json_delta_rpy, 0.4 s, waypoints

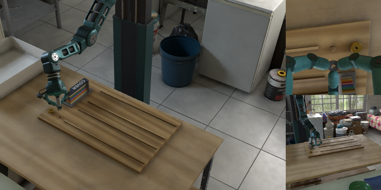R 651 23 93, 0 0 -100, -67 -74 0, 16, tips 0 -17 136, 14 8 136, -14 8 136. Base. Camera 1698 1014 1326, -69 -35 -64, -48 88 3

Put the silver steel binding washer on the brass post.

{"arm": {"position": {"x": -67.0, "y": -4.5, "z": 36.8}, "rotation": {"roll": 0.0, "pitch": 0.3, "yaw": 0.0}, "grip": 0.00, "thumb": {"thumb_x": 0.0, "thumb_y": 1.1, "thumb_z": -0.7}, "index": {"index_x": -3.9, "index_y": -2.0, "index_z": -2.5}, "middle": {"middle_x": 4.0, "middle_y": -2.0, "middle_z": -2.8}}, "base": {"forward": -0.1, "left": 0.0, "turn_left": 0.0}}
